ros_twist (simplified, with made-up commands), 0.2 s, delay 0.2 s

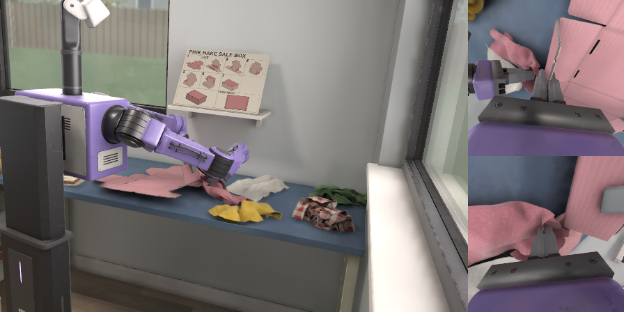R 590 -225 59, 6 66 -75, -24 74 63, 3. L 520 -171 119, 22 -28 -93, -14 94 -31, 6. Base. Camera -895 -1071 629, 87 43 -25, 46 -89 7

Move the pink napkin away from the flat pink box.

right_twist: {linear: {x: 0.013, y: -0.003, z: -0.012}, angular: {x: 0.00, y: 0.00, z: 0.00}}
right_gripper: {position: 0.000}
left_twist: {linear: {x: -0.003, y: 0.012, z: -0.022}, angular: {x: -0.41, y: -0.06, z: 0.00}}
left_gripper: {position: 0.002}
cmd_vel: {linear: {x: 0.000, y: 0.000}, angular: {z: 0.00}}
